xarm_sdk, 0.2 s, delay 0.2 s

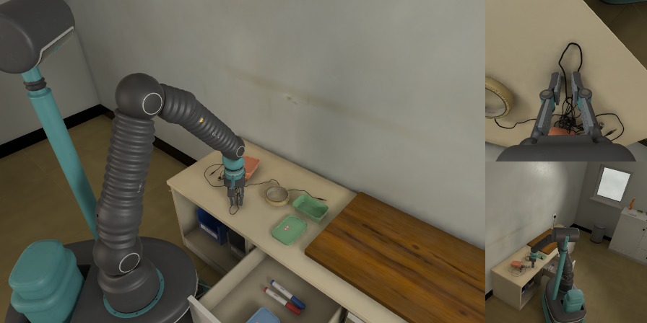R 374 299 419, 0 0 -100, -100 9 0, 16. Camera 399 -596 1282, 0 79 -61, 100 -4 -4
arm.set_servo_cartesian([373.8, 298.8, 418.9, -179.9, -0.1, -94.9])
arm.set_gripper_position(141)

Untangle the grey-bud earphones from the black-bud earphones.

arm.set_servo_cartesian([374.2, 299.1, 417.3, -179.9, -0.1, -95.0])
arm.set_gripper_position(0)
